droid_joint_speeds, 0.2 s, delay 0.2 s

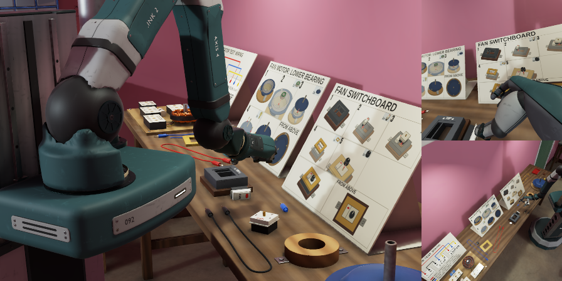R joints -84 37 135 -52 65, 76 528 121, -48 62 -62, 79 61 0, 42, tips 15 8 124, 15 86 125, 6 44 74. Torso joints 628. Base. Camera 665 -656 509, -49 83 -25, 86 50 -3

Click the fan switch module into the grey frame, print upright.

[0.00, 0.00, 0.00, 0.00, 0.00, 0.56, 0.000, 0.000, 0.000, 0.000, 0.000, 0.000, 0.000, 0.000, 0.000, 0.000, 0.001, 0.000, 0.01]
